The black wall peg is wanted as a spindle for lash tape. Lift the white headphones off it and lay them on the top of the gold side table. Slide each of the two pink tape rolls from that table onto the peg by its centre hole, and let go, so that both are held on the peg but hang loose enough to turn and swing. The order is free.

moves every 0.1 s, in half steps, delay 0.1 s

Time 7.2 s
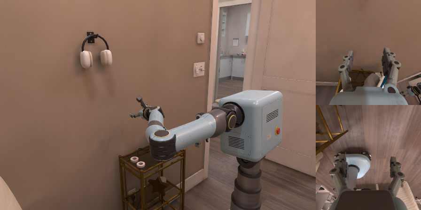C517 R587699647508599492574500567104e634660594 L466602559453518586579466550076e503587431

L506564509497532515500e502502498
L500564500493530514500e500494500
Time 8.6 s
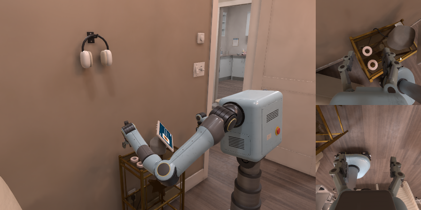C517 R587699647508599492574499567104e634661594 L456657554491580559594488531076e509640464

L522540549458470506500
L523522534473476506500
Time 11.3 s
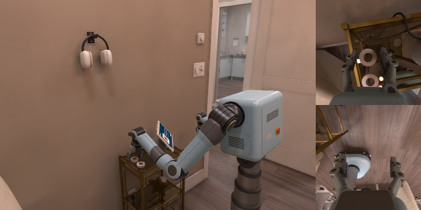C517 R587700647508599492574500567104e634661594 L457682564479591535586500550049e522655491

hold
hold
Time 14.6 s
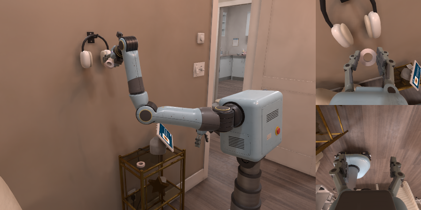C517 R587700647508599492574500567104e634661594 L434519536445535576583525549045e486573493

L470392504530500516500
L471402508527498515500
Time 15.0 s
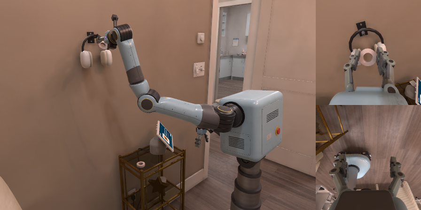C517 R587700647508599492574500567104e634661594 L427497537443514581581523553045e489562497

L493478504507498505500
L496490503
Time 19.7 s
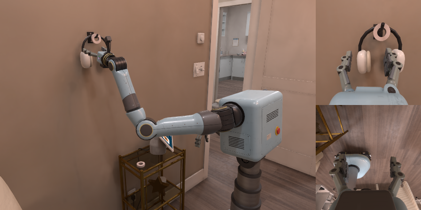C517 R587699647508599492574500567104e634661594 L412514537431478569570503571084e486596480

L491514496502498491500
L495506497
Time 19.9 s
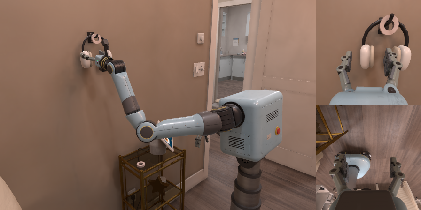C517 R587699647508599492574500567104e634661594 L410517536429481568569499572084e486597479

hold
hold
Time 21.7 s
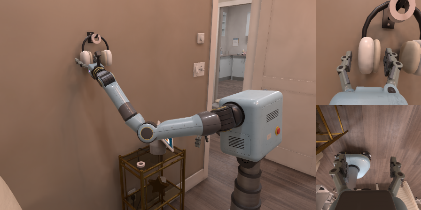C517 R587699647508599492574500567104e634661594 L400522546436464568573499568081e487601487

L502498500500500500460
L502500500500500500466
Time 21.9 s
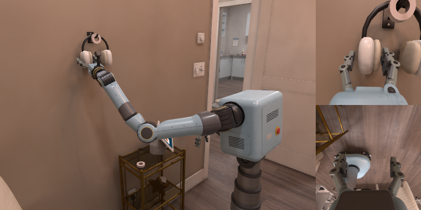C517 R587700647508599492574500567104e634661594 L400522546436464568573499568058e487601487

hold
hold
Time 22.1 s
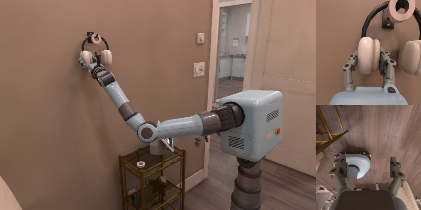C517 R587699647508599492574500567104e634661594 L400522546436464568573499568050e487601487

hold
hold
L502480498
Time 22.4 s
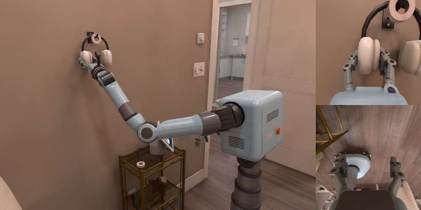C517 R587699647508599492574500567104e634661594 L400522546436464568573499568050e487601487

L505462495
L519456484500498498500
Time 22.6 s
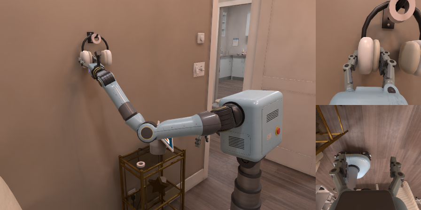C517 R587700647508599492574500567104e634661594 L400520546437464569573500568050e486598488

L533466471497496496500
L553478459494492493500
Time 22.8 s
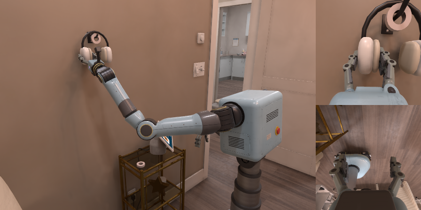C517 R587700647508599492574500567104e634661594 L402516544435466568573499569050e486597487

L570490453490488490500
L581496457487488488500
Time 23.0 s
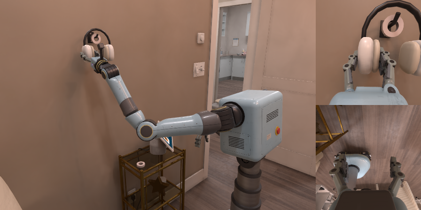C517 R587700647508599492574500567104e634661594 L409514539432470566570499572050e486599480

L583502465485490489500
L574514475486494491500
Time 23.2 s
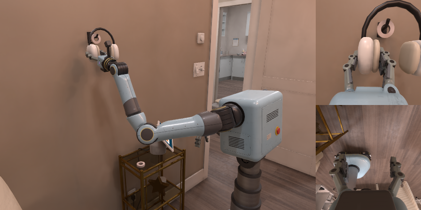C517 R587699647508599492574500567104e634661594 L418514535427476564566500575050e487599474

L562530483483500495500
L552558496474504491500
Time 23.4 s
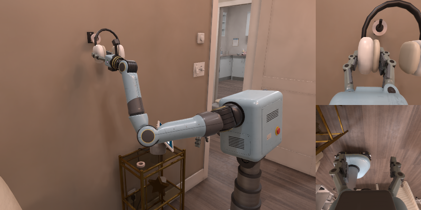C517 R587700647508599492574500567104e634661594 L425516533425481564565503576050e488599467

L544584507464504485500
L532602516457504478500
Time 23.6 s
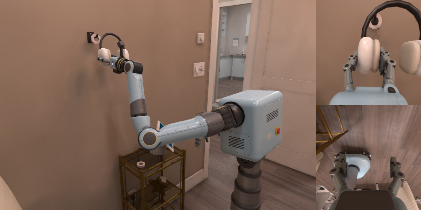C517 R587699647508599492574500567104e634661594 L432526533426495567566511574050e490599460

L520612518454504475500
L514614520456506474500
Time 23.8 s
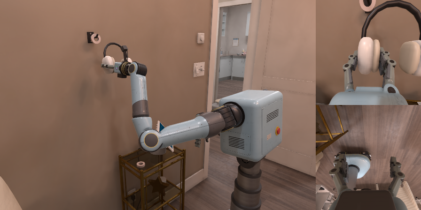C517 R587699647508599492574500567104e634661594 L434535534426509567568516572050e490600460

L512612520460506475500
L515608522467506476500
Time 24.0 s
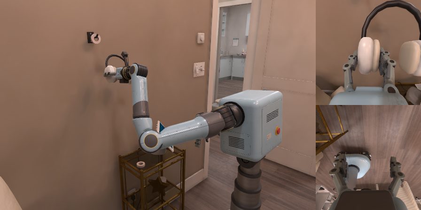C517 R587699647508599492574500567104e634661594 L435551537431530565572522566050e490602462

L515606523471504477500
L517608521473504477500
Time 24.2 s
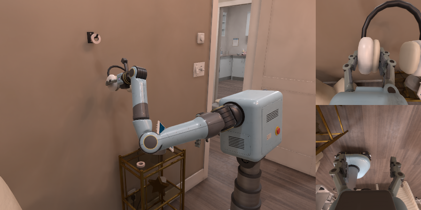C517 R587699647508599492574500567104e634661594 L437560539434540563574523563050e490606465

L516608519475504478500
L516606517476506480500
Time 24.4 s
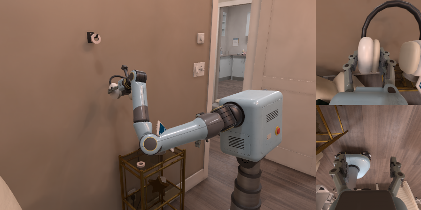C517 R587700647508599492574500567104e634661594 L438572541438552559577523560050e491610468

L517606515475506478500
L517608513475508478500
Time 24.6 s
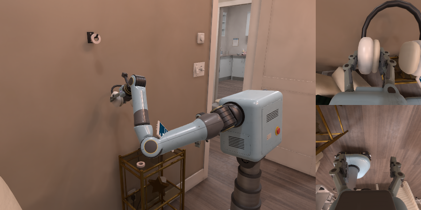C517 R587699647508599492574500567104e634661594 L440587543445564554580522555050e492615470

L517608511475510478500
L517606511475510478500
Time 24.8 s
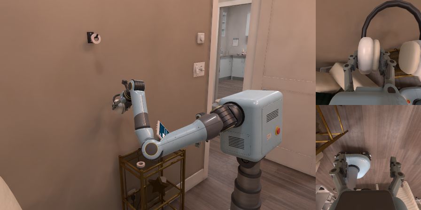C517 R587700647508599492574500567104e634661594 L442597544451571550583522551050e493620473

L517604513477510476500
L516604517480508473500
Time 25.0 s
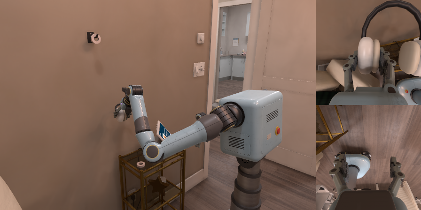C517 R587699647508599492574500567104e634661594 L443609546459579545587519546050e495624477

L512604520483504475500
L507602525487496476500
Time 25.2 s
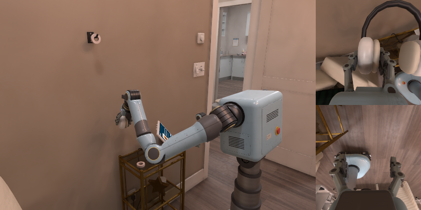C517 R587699647508599492574500567104e634661594 L445621548468586540590513542050e498629482

L504600530492490479500
L504600530494486483500
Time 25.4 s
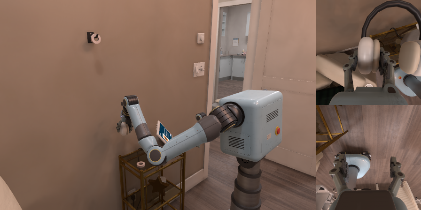C517 R587699647508599492574500567104e634661594 L446632551475590535590507544050e501634487

L506596529497484486500
L511592524498488490500
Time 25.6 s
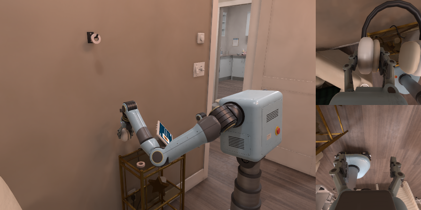C517 R587699647508599492574500567104e634661594 L446644554479592532587503549050e504638491

L515588522499492494500
L518586519
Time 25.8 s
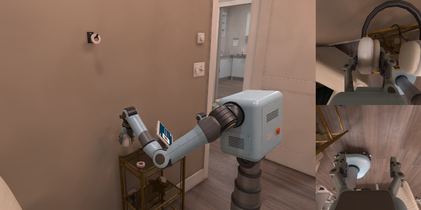C517 R587700647508599492574500567104e634661594 L448657557481594529585501553050e508642492

L522584516
L518572511502500500500
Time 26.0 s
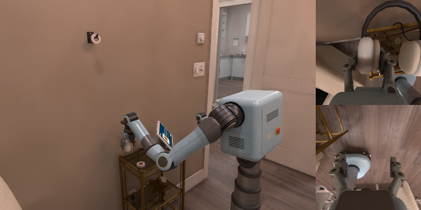C517 R587700647508599492574500567104e634661594 L449664559481594529585501553050e513647492

L511558506
L507544503
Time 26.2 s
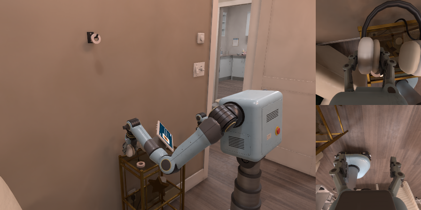C517 R587699647508599492574500567104e634661594 L451674560481594529585501553050e515649492

L502534502
L502524500
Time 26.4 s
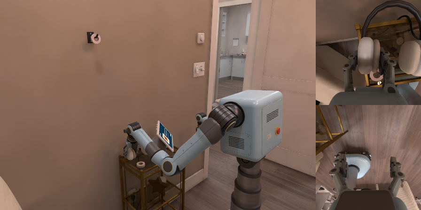C517 R587700647508599492574500567104e634661594 L451677560481594530585501553050e517651491

L502516500
L502506500
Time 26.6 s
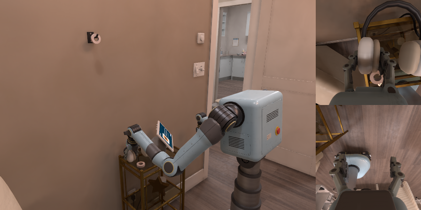C517 R587700647508599492574500567104e634661594 L452680560481594530585501553050e518651491

L500500500
hold
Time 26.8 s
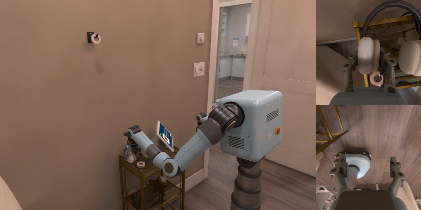C517 R587699647508599492574500567104e634661594 L452680560481594530585500553050e518651491

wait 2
L500500500500500500526
hold
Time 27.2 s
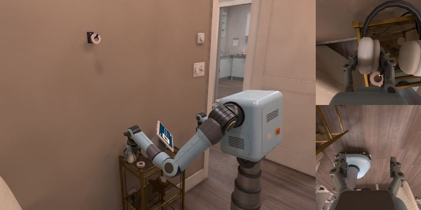C517 R587700647508599492574500567104e634661594 L452680560481594530585500553050e517651491

hold
L502498500
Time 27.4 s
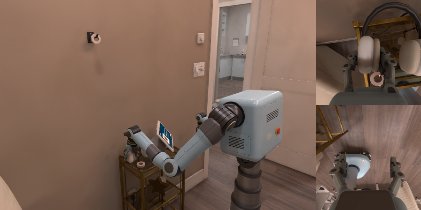C517 R587700647508599492574500567104e634661594 L451680560481594530585500553065e517651491

hold
hold
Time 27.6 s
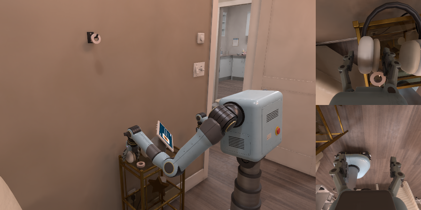C517 R587700647508599492574500567104e634661594 L452680560481594530585500553076e518651491

L500496500
L501480496
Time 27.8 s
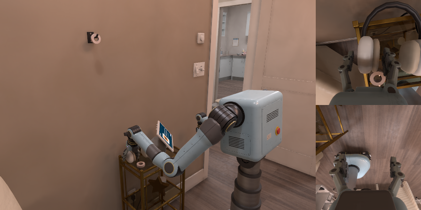C517 R587700647508599492574500567104e634661594 L452680560481594530585500553076e517651491

L505460493
L508440488
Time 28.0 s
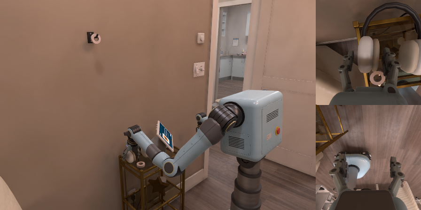C517 R587700647508599492574500567104e634661594 L452677559481594530585500553076e516650491

L513430485500498500500
L526446478502494500500
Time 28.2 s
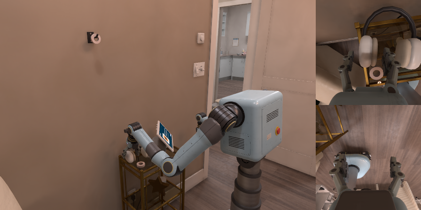C517 R587700647508599492574500567104e634661594 L453670558481593530585501553076e514649489

L543472469502492500500
L559498459502488502500
